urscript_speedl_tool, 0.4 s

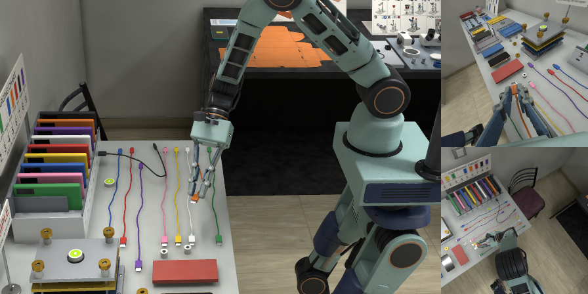R -25 901 1240, -21 70 -68, -96 -1 29, 15. Base. Camera 1041, 2 53 85, 100 -4 0

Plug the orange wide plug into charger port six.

speedl(in_tool([-0.016, 0.142, -0.117, -0.48, -0.01, 0.48]), a=5)
rq_move(255)
set_base([0.000, 0.000, 0.000])
